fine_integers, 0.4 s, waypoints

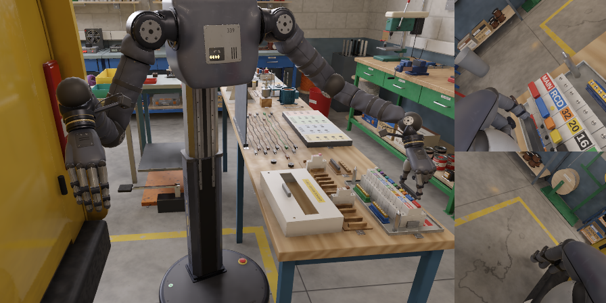R 429 -436 281, 0 0 -100, 100 0 0, 96, tips 15 -12 123, 21 106 124, 4 106 125, -13 107 122, -28 104 102. L 500 516 88, -1 0 -100, -94 33 1, 59, tips 15 5 125, 15 -93 126, 6 -44 63, -10 -42 56, -22 -42 51. Base. Camera 1125 -448 664, -83 38 -41, 42 91 0
42902,-43590,28113,-22209,-22208,18,9600,1494,-1207,12305,2111,10567,12423,395,10634,12532,-1255,10670,12162,-2815,10437,10222,49988,51611,8822,18149,-25524,-74,5892,1466,503,12500,1517,-9328,12585,600,-4450,6273,-996,-4200,5630,-2185,-4176,5098,0,0,0

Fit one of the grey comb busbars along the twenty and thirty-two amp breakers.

42770,-43584,28199,-22212,-22213,-1,9600,1492,-1200,12307,2113,10562,12425,393,10631,12533,-1256,10666,12164,-2816,10434,10224,49896,51425,8485,18199,-25572,-42,4365,1487,-1154,12798,1526,-7632,12680,602,-4455,6271,-1045,-4139,5688,-2149,-4178,5084,2,0,0
